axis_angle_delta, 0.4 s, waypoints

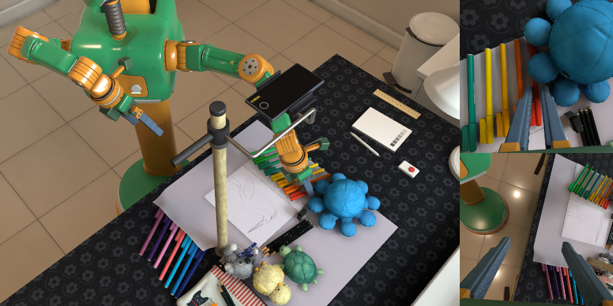R 306 95 958, -16 38 -91, 57 79 23, 80. L 361 517 767, -3 35 -94, 89 44 14, 13. Camera 1017 323 1810, -60 -2 -80, -2 100 0

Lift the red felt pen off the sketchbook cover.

right position: 0.0 0.0 0.0
left position: 0.0 0.3 -0.8
